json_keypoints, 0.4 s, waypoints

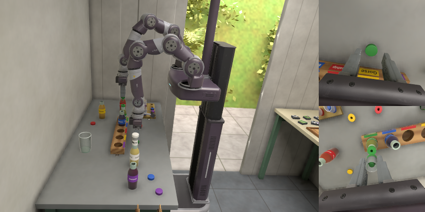R 432 -62 217, -1 -1 -100, 1 100 -1, 25. L 331 170 48, -1 0 -100, 0 100 0, 49. Base. Camera 334 1348 744, -9 -92 -39, -99 7 8
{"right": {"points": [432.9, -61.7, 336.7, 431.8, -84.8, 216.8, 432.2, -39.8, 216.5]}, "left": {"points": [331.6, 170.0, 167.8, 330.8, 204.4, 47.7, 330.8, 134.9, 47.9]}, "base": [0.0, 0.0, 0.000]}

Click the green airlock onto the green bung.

{"right": {"points": [432.8, -61.9, 336.8, 431.8, -72.6, 216.8, 432.0, -52.6, 216.7]}, "left": {"points": [332.7, 168.9, 167.1, 332.0, 203.3, 47.0, 331.9, 133.9, 47.2]}}
